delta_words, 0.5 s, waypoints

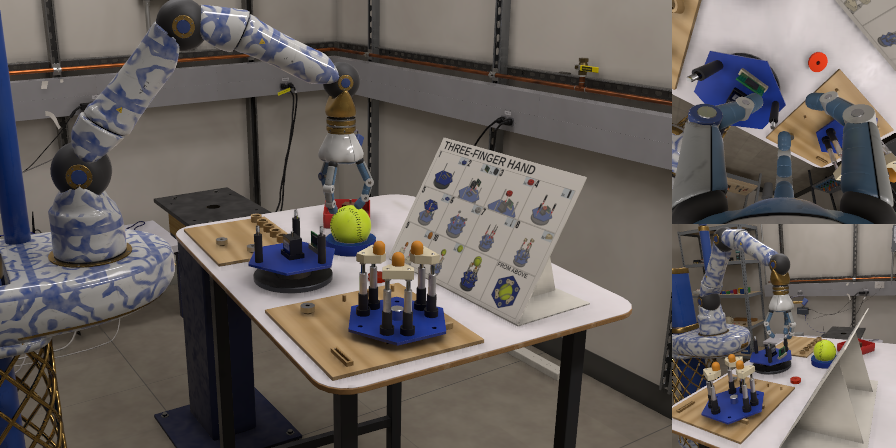R 5 480 1611, -2 100 -2, 58 -1 -81, 56, tips 0 -36 146, 32 18 147, -31 18 146. Base. Camera 650, 0 31 95, 100 1 0

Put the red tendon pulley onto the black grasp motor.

R right 78 down 100 near 7 tipaway 1 ccw 10 open 1t500500500i500500500m500500500 B500500500
